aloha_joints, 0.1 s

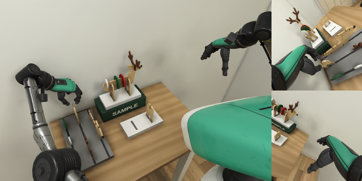R joints 96 60 -30 118 -101 115 -136, 453 -267 318, 0 0 -100, 100 0 0, 96, tips 15 -12 123, 21 106 124, 4 106 125, -13 107 122, -28 104 102. L joints 93 32 -40 44 88 -100 -78, 661 279 144, 11 -1 -99, -6 100 -1, 21, tips 15 -29 124, 24 -64 125, 7 -64 125, -10 -40 66, -22 -39 60. Torso joints 155. Base. Camera 51 272 730, 65 -32 -68, -43 -90 2
[1.629, 0.564, -0.703, 0.766, 1.531, -1.745, -1.364, 0.21, 0.015, -0.029, 0.124, 0.024, -0.064, 0.125, 0.007, -0.064, 0.125, -0.010, -0.040, 0.066, -0.022, -0.039, 0.060, 1.669, 1.052, -0.532, 2.053, -1.768, 2.006, -2.380, 1.00, 0.015, -0.012, 0.123, 0.021, 0.106, 0.124, 0.004, 0.106, 0.125, -0.013, 0.107, 0.122, -0.028, 0.104, 0.102, 0.155, 0.000, 0.000, 0.000]

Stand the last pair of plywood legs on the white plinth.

[1.619, 0.567, -0.701, 0.779, 1.532, -1.741, -1.359, 0.21, 0.015, -0.029, 0.124, 0.024, -0.064, 0.125, 0.007, -0.064, 0.125, -0.010, -0.040, 0.065, -0.021, -0.039, 0.060, 1.669, 1.052, -0.532, 2.053, -1.768, 2.007, -2.380, 1.00, 0.015, -0.012, 0.123, 0.021, 0.106, 0.124, 0.004, 0.106, 0.125, -0.013, 0.107, 0.122, -0.028, 0.104, 0.102, 0.155, 0.000, 0.000, 0.000]
